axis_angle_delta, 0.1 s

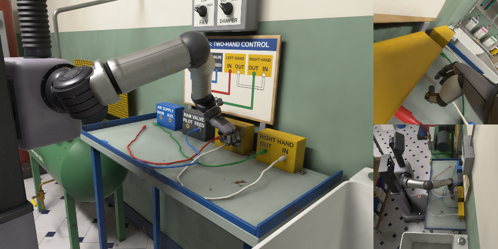R 547 -262 37, 22 -3 -98, -14 -99 0, 10, tips 15 23 90, 14 56 91, 5 36 61, -8 34 55. Base. Camera -270 -772 386, 73 63 -27, 66 -75 1

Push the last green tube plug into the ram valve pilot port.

position: -0.4 0.0 0.7; rotation: 0.00 -1.00 -0.02 0.3; gripper: 1.0; thumb: 0.0 0.0 0.0; index: 0.0 0.0 0.0; middle: 0.0 0.0 0.1; ring: 0.0 0.0 0.0
base: 0.0 0.0 0.0
